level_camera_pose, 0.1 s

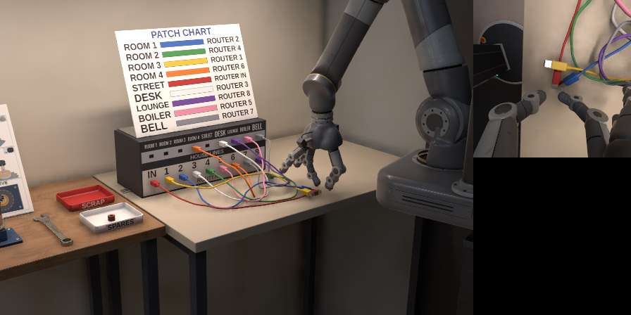R 244 565 1614, 6 100 5, -67 0 74, 21, tips 0 -23 176, 30 124 157, 0 21 178, -30 124 157. Base. Camera 604, 0 29 96, 100 0 0
R561641653506600505433500574021t500500500i500500500m500500500r500500500 B500500500

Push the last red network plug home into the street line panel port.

R561644654506600505433500574022t500499500
